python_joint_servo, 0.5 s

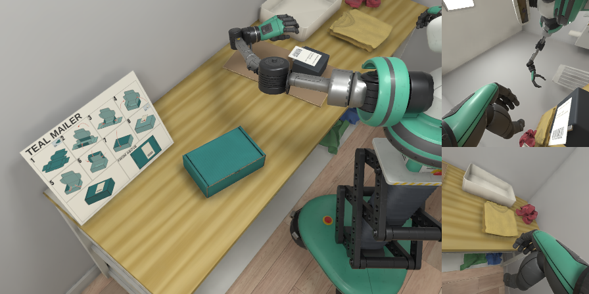R joints 120 55 -113 111 74 -49 45, 552 -148 176, 3 3 -100, 94 33 4, 56, tips 15 11 124, 21 82 125, 4 82 125, -13 83 122, -28 85 109. L joints 72 71 -81 57 7 92 48, 512 382 185, 45 -76 -47, 18 59 -79, 29, tips 15 -25 124, 21 -69 125, 4 -69 125, -12 -70 122, -27 -72 110. Torso joints 232. Base. Camera -730 653 1149, 59 0 -81, 1 -100 1
right.servo_j([2.102, 0.952, -1.980, 1.929, 1.297, -0.859, 0.789])
right.gripper.move(0.056)
right.move_thumb(0.015, 0.011, 0.124)
right.move_index(0.021, 0.082, 0.125)
right.move_middle(0.004, 0.082, 0.125)
right.move_ring(-0.013, 0.083, 0.122)
right.move_little(-0.028, 0.085, 0.109)
left.servo_j([1.250, 1.241, -1.408, 1.000, 0.119, 1.606, 0.845])
left.gripper.move(0.029)
left.move_thumb(0.015, -0.025, 0.124)
left.move_index(0.021, -0.069, 0.125)
left.move_middle(0.004, -0.069, 0.125)
left.move_ring(-0.012, -0.070, 0.122)
left.move_little(-0.027, -0.072, 0.110)
torso.move(0.232)
base.move(0.000, 0.000, 0.000)

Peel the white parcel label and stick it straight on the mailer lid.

right.servo_j([2.102, 0.951, -1.980, 1.928, 1.297, -0.859, 0.789])
right.move_middle(0.004, 0.083, 0.125)
left.servo_j([1.200, 1.185, -1.412, 0.923, 0.123, 1.636, 0.793])
left.gripper.move(0.030)
left.move_thumb(0.015, -0.024, 0.124)
left.move_middle(0.004, -0.069, 0.126)
left.move_ring(-0.012, -0.071, 0.122)
